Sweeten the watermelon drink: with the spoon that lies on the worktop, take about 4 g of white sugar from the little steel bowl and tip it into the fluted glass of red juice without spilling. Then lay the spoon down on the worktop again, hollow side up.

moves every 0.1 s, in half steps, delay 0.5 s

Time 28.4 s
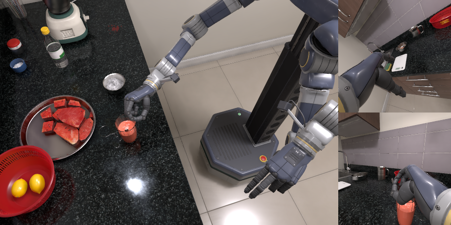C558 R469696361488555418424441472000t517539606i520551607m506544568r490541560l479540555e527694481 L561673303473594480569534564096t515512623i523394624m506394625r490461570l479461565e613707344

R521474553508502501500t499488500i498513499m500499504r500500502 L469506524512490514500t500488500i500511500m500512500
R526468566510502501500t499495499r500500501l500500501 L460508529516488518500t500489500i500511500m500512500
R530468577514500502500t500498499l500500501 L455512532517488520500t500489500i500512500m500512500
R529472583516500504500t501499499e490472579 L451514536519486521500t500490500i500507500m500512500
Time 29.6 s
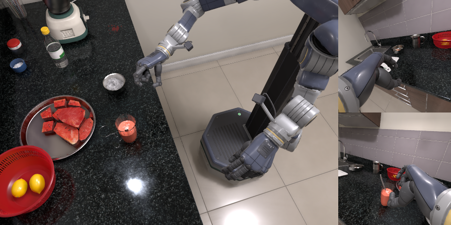C558 R479685393482570431425445463029t516516607i516578608m506543574r490540566l479539559e526689511 L541679316449586497546530584035t515478625i524429626m506428625r490460566l478461559e605714357

R523484598527504506500e533436569 L447516537521486523500
R523484598527504506500e540432566 L449516538521486523500
R524484596528504504500 L449516536521484523500
R522484592528504504500 L449516536521484523500
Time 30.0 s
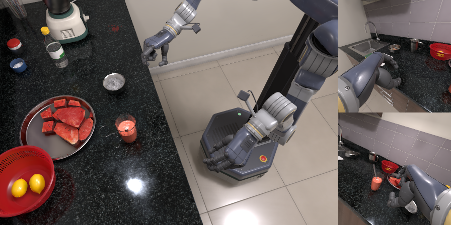C558 R484682416477582447426450455029t516516607i516577608m506543574r490540566l479539559e528678529 L528682324435576503531523592031t515476624i524431626m506430625r490460566l478461559e604718366

R520486579524502503500 L449516536521486523500
R516488565520502503500e545458538 L449516536521486523500
R510490546514502502500 L447516535521484523500
R508494527508500501500 L447516535523484523500
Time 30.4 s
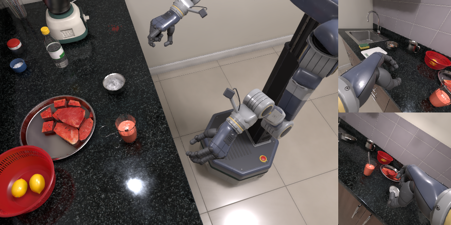C558 R489679438472590466426457448029t516516607i516577608m506543574r490540566l479539559e536665545 L515685332422562506517511598031t515476624i524430626m506430625r490460566l478461559e603720373

R504498513504500501500 L447518533523486525500
L447518533521486523500
L447520531521486523500
L448520529521486523500
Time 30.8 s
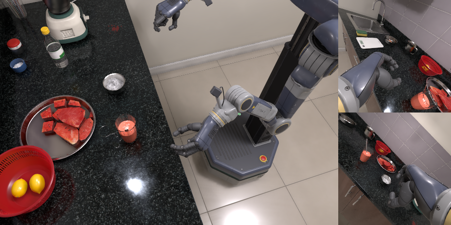C558 R493677457469594483426465443029t516516607i516577608m506543574r490540566l479539559e547655555 L503688340412547506505497600031t515476624i524430626m506430625r490460566l478461559e603721377

L450520526519486521500e470490496
L455520522518488518500
R504498499 L463518517514490516500
L472514514513492512500
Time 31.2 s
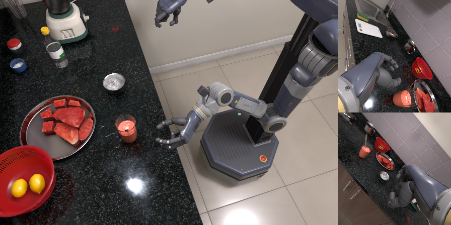C558 R494676461469594487426467442029t516516607i516577608m506543574r490540566l479539559e550653557 L490692348405530501495480598031t515476624i524430626m506430625r490460566l478461559e599720379

L483510510509494507500
L489504505505498505500
hold
hold
